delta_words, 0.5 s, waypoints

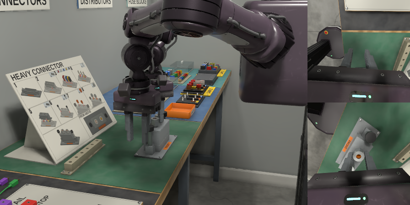R 2 360 1127, 0 100 0, -94 0 -34, 29. L -43 333 889, 0 100 0, -93 0 37, 31. Base. Camera 464, 0 26 97, 100 0 0

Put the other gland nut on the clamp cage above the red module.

R right 2 down 1 near 1 cw 67 close 29 L right 0 B500500500
